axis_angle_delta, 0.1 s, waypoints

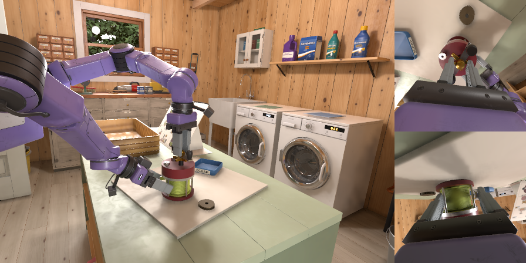R 492 203 51, 66 49 -56, -60 80 0, 79. L 552 209 167, 0 0 -100, -48 -88 0, 30. Base. Camera 651 -466 394, -7 97 -23, 100 8 4

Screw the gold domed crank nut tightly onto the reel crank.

right position: 0.0 0.0 0.0; gripper: 7.0
left position: 0.0 0.0 0.0; rotation: 0.00 0.00 1.00 62.4
base: 0.0 0.0 0.0
